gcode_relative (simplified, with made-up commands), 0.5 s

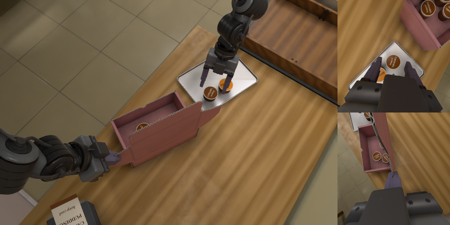R 476 -167 989, 1 49 -87, 100 -2 0, 2. L 374 226 874, 26 -30 -92, -76 -65 0, 65. Base. Camera 708 -153 1721, -34 22 -91, 49 87 2

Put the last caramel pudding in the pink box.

T1 G91 G1 X0.0 Y0.0 Z0.0 A0.0 B0.0 C0.0 S4.9
T2 G91 G1 X2.1 Y-3.3 Z-26.9
